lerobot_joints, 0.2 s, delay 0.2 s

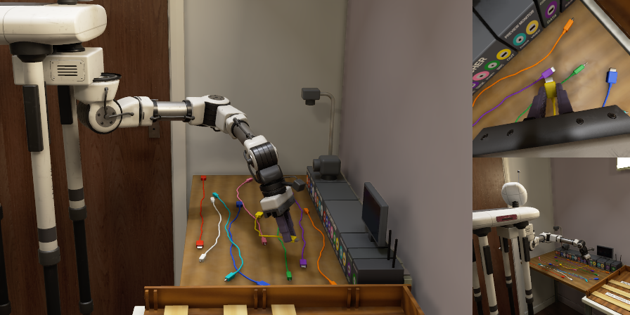R joints -31 87 99 104 -68 -69 -51, 769 -215 83, 32 -16 -94, -46 -89 0, 20. Torso joints 668. Base. Camera 590 -1668 728, 2 96 -28, 100 -2 1
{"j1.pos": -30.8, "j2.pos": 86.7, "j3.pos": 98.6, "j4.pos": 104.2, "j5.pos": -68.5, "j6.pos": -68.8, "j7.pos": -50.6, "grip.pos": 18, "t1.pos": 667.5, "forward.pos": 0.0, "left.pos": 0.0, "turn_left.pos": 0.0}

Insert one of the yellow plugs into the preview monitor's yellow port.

{"j1.pos": -19.4, "j2.pos": 86.3, "j3.pos": 97.7, "j4.pos": 90.7, "j5.pos": -66.9, "j6.pos": -73.4, "j7.pos": -66.5, "grip.pos": 0, "t1.pos": 665.8, "forward.pos": -0.1, "left.pos": -0.2, "turn_left.pos": 0.0}
